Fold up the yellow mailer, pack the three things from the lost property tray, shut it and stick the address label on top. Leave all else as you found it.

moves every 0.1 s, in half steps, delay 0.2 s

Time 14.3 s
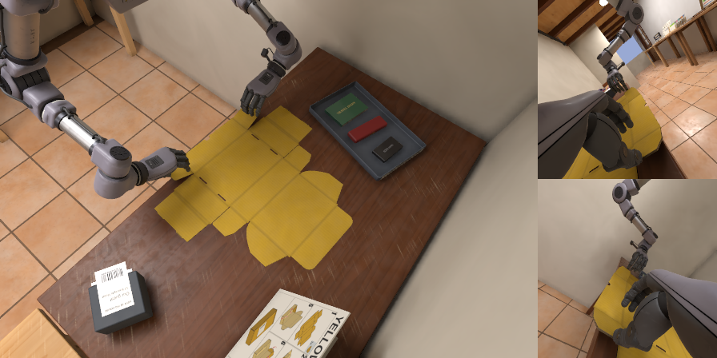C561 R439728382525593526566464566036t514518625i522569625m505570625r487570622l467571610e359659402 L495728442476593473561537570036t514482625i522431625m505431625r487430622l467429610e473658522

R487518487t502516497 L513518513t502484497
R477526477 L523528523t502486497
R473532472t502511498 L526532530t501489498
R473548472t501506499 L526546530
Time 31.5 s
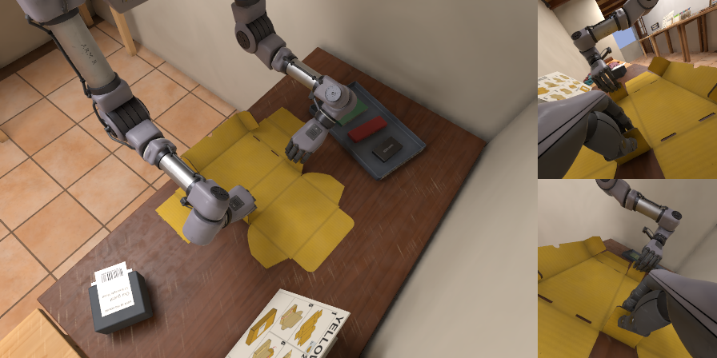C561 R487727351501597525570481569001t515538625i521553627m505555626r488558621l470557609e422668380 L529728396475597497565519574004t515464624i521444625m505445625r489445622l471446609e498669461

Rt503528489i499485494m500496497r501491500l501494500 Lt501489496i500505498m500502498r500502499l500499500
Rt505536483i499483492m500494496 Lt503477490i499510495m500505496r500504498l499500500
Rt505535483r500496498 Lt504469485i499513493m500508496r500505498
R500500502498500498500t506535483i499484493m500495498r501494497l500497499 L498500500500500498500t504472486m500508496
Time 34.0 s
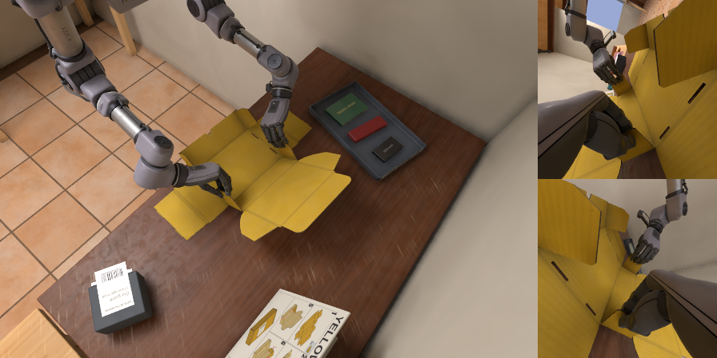C561 R476727361550581469570483569000t514538625i521549625m505552624r489554623l471550609e387668416 L518728406534581452566517574000t514461624i521449624m505447626r489445623l471447609e460667492

R485514515513498511500t506520493l497500500 L483516515511502513500t504485495i500502499m500505498r501509496l499500500
R481520519515498515500i500494498l497500500 L479522519513504517500t504485495m500504498r501508496l499499500
R477528521517498517500t506519493i500495498r501492496l497500500 L477530523515502519500t504485495i500501500r501507497l499499500
R474538527521496519500t503519493i499491496r500496498 L476538527519502521500t502485494i500504498r500503499
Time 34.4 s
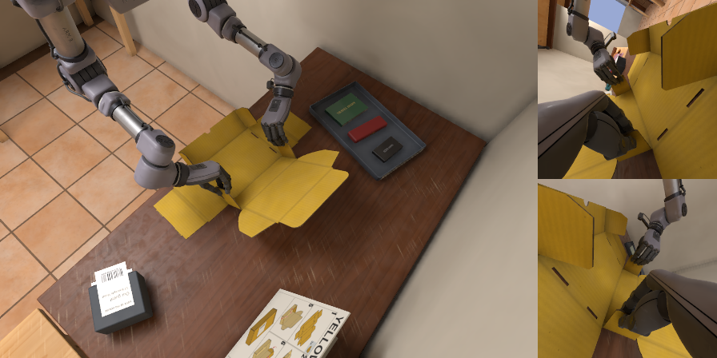C561 R475727363546585475570483570000t514538625i521550625m505553624r489553623l471550609e388668416 L518728407529585455566517574000t514463624i521449624m505448625r489447622l471448609e460667493

R470548528523496521500i499492497 L470550528521504523500t502485495l499497501
R468558530525496523500r500498499l500501500 L470560530525504525500l499497501
R466568532525496525500l500501501 L479550523521502523500i500503499
R494536506517498517500t507519494r500497499l501495499 L496524506515502517500t504486496
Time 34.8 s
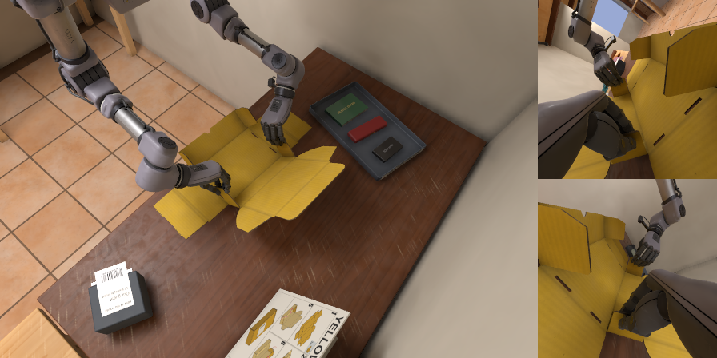C561 R474728364541589482569482570000t513536626i520548625m505551624r489552622l471551608e389668414 L515730409519590462566517573000t512462624i521450624m505448625r489447622l470444609e462668492

R498524500513500513500i499492497m500499500 L502516502511502513500t504487496
R498522500511500511500 L498516504507502510500i500505498
R500516500t507517495l501493498 L500510502504500506500
hold
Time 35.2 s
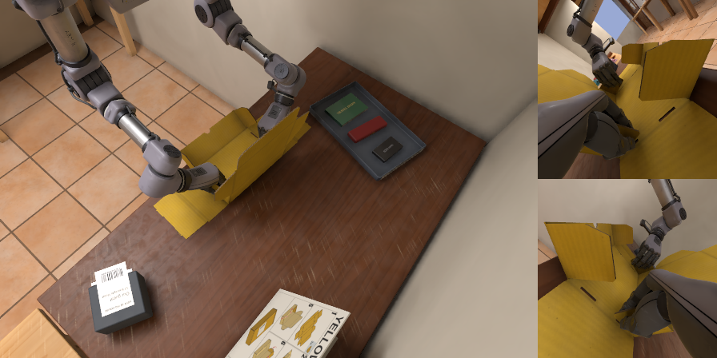C561 R469737369530595494569483570000t511537625i521549625m505552624r489554622l470557611e392670411 L511738413507596472566517574000t512462624i521448624m505448625r489446622l470443609e466670488

L500504502
R498510496504502502500
L500504502502500502500
hold
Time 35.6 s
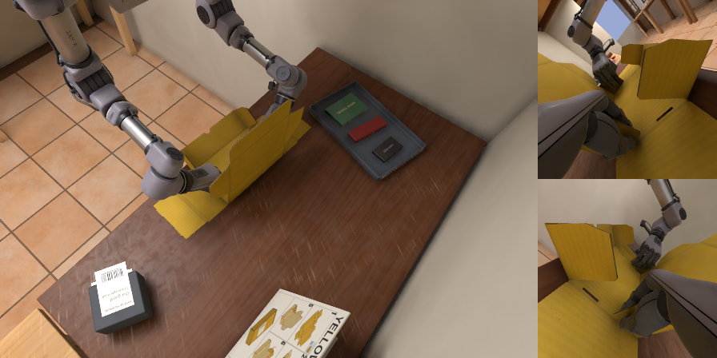C561 R469738369528596496569483570000t511537625i521549625m505552624r489553622l470556610e393670411 L511739413505596473565517574000t513462624i521448624m505448625r489446622l470443609e467670488

R500500500500500500500
hold
hold
L500504502
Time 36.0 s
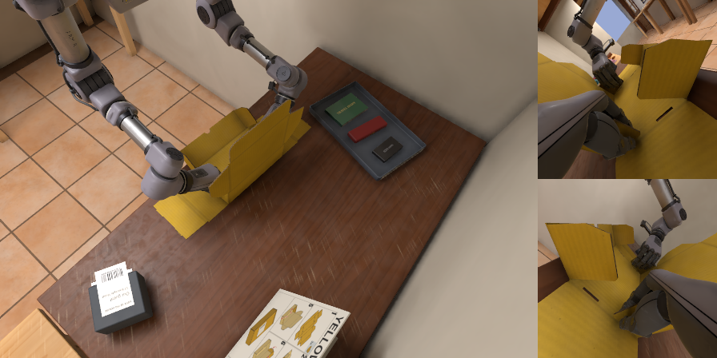C561 R469738369528596495569483571000t511537625i521549625m505552624r489553622l470556610e393670411 L511739413505596473566517573000t513462624i521448624m505448625r489446622l470443609e467670488

R500500500500500500500
hold
hold
hold
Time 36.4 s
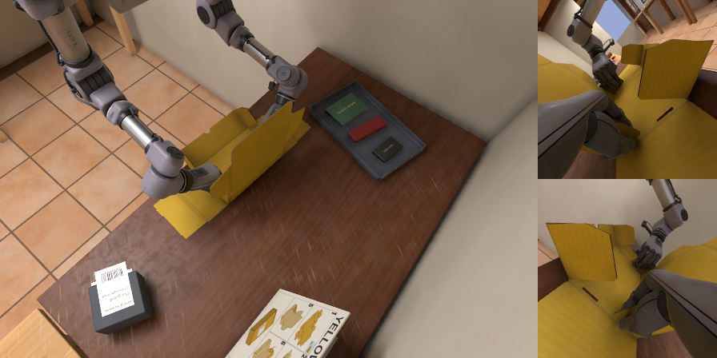C561 R469738369528596495569484571000t512537625i521549625m505552624r489553622l470555610e393670411 L511739413505596473566517573000t513462624i521448624m505448625r489446622l470443609e467670488

R500500500500500500500
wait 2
Rt506516495i499490496m500498499l502495499
hold
Rt503509498i500494498m500499499r500498499l501497499
Rt500501500i500499500m500500499r500499500l500500499
Rt500499500i500501500m500501500r500501500l500501500
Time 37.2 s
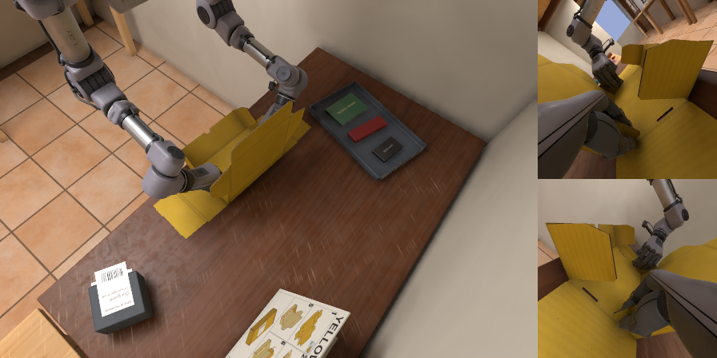C561 R469738369528596495568484571000t512537625i521549625m505552624r489553622l470555610e394670411 L511739413505596473566517573000t513462624i521448624m505448625r489446622l470443609e467670488

Rl500501500
Rt500500499i500502500m500502500r500502500l500501500
Rt501500499i500504501m500502500r500502500l500501500
Rt501497499i501509501m500505500r500505500l499506500
Rt503495499i501515500m500508501r499508500l498508500
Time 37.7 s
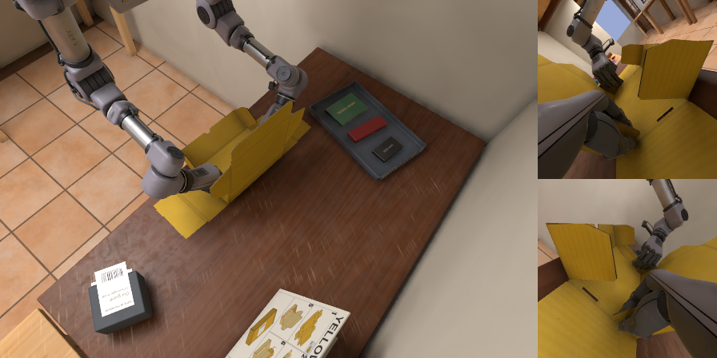C561 R469737369528596495568484571002t511534625i521548625m505553624r489554622l470556610e393670411 L511739413505596473566517574000t513462624i521448624m505448625r489446622l470443609e467670488

Rt503493499i502517499m500511501r499508499l499506499
Rt502493500i501513499m500511501r499509499l498508499
Rt501496500i501507500l499505499 Lt503489496i499506497l501501500
Rm500503500l499504500
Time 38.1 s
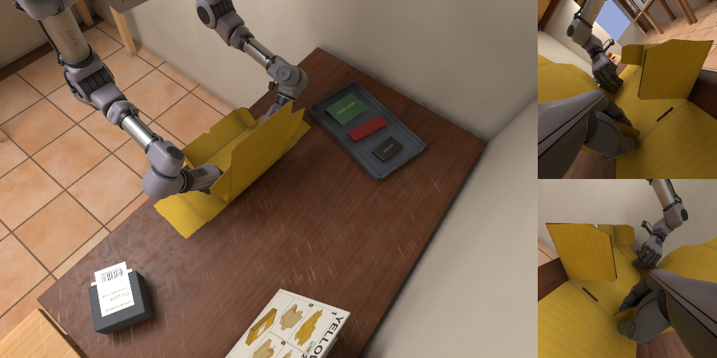C561 R469738369528596495569484571016t514529624i522561625m505561625r488561622l469563610e393670411 L511739413505596473566517574000t513462624i521448624m505448625r489446622l470443609e467670488

hold
Rt500501500 Lm500503499l502502500
R498500500502500500500 Ll502502499
R494496502504502502500 Ll502502499
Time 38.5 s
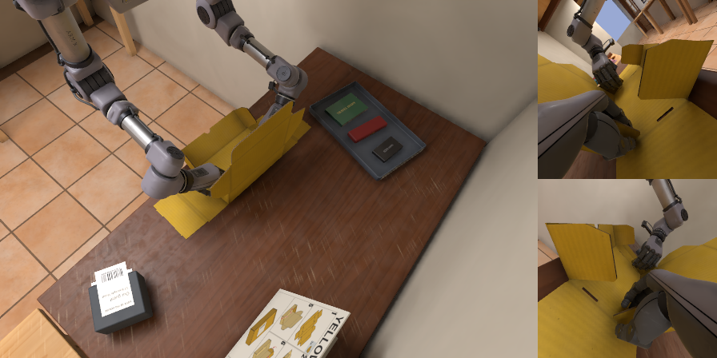C561 R469738369528596495569484571027t515526624i522568625m505568625r487567621l467569609e393670411 L511739413505596473566517574000t512462624i521449624m505448625r489446622l470443609e467670488

R490486503506504502500 Ll502502499
R483470511 Ll502501500
R477462519502500500500 Ll501500500
R470466526504498500500 Ll502501500
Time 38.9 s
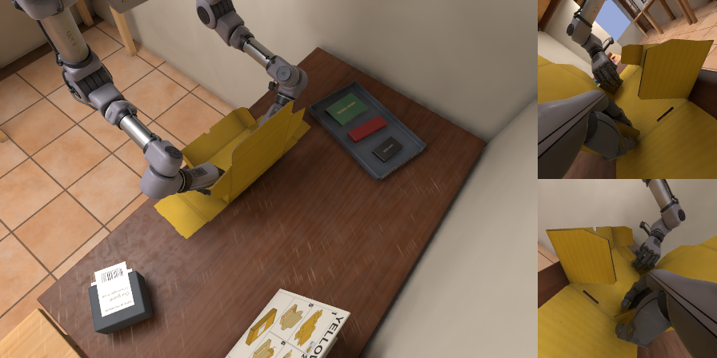C561 R468736369527596497570483570026t515527624i522568625m505568625r487567621l467569609e392670411 L511739413505596473566517574000t513462624i521449624m505448625r489447622l470444609e467670488

R466476532506498502500 Lm500504498l502501500
R462482534508498502500 Ll502502500
R462486536508500500500 Ll502502499
R462490536508500500500 Ll502503499
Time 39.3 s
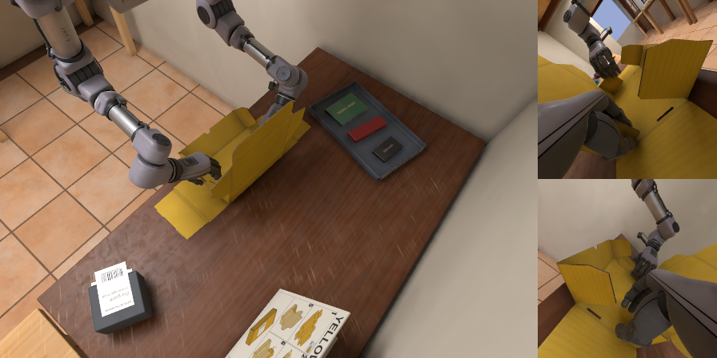C561 R461729375526597500569482570026t515527624i522568625m505568625r487567621l467569609e385667416 L511739413505596473566517574000t513462624i521449624m505448625r489447622l470444609e467670488

R466496536 Ll502502499
R470504528 Ll502501500
R481506519502498500500 Ll502501500
R492504508 Lt503489497l502501500
